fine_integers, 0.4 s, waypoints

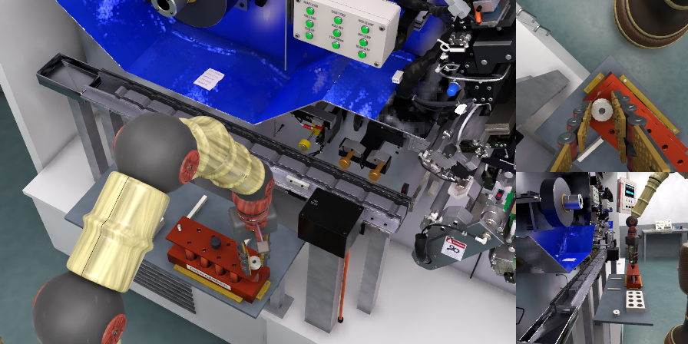R 501 166 119, -1 -1 -100, -90 44 1, 27. Base. Camera -29 -457 1428, 42 47 -78, 73 -68 -2
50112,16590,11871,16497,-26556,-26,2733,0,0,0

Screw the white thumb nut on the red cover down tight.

50258,16775,11797,2091,-31280,83,0,4,12,2
